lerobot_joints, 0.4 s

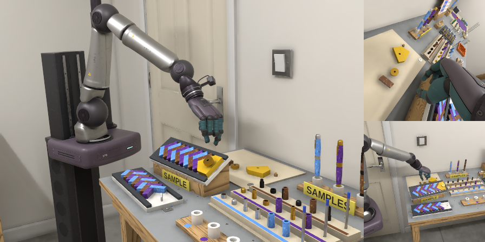R joints -17 16 -7 106 -25 26 41, 559 72 973, -1 0 -100, 98 -18 -1, 11, tips 15 29 124, 16 65 125, 6 44 74, -10 40 66, -21 39 60. Torso joints 610. Base. Camera 1246 -856 1295, -64 74 -22, 76 65 -4
{"j1.pos": -17.2, "j2.pos": 15.6, "j3.pos": -6.9, "j4.pos": 105.7, "j5.pos": -25.2, "j6.pos": 26.4, "j7.pos": 41.2, "grip.pos": 11, "thumb_x.pos": 14.8, "thumb_y.pos": 28.7, "thumb_z.pos": 124.2, "index_x.pos": 15.5, "index_y.pos": 64.9, "index_z.pos": 125.2, "middle_x.pos": 6.3, "middle_y.pos": 43.7, "middle_z.pos": 74.4, "ring_x.pos": -9.7, "ring_y.pos": 40.3, "ring_z.pos": 66.2, "little_x.pos": -21.4, "little_y.pos": 39.0, "little_z.pos": 59.8, "t1.pos": 609.8, "forward.pos": 0.0, "left.pos": 0.0, "turn_left.pos": 0.0}

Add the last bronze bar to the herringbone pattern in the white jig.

{"j1.pos": -36.4, "j2.pos": 26.1, "j3.pos": -17.4, "j4.pos": 105.2, "j5.pos": -39.1, "j6.pos": 25.9, "j7.pos": 73.7, "grip.pos": 11, "thumb_x.pos": 14.9, "thumb_y.pos": 28.6, "thumb_z.pos": 124.2, "index_x.pos": 15.4, "index_y.pos": 65.3, "index_z.pos": 125.3, "middle_x.pos": 6.3, "middle_y.pos": 43.5, "middle_z.pos": 74.4, "ring_x.pos": -9.7, "ring_y.pos": 40.3, "ring_z.pos": 66.3, "little_x.pos": -21.4, "little_y.pos": 39.2, "little_z.pos": 59.9, "t1.pos": 609.8, "forward.pos": -0.1, "left.pos": -0.2, "turn_left.pos": 0.0}
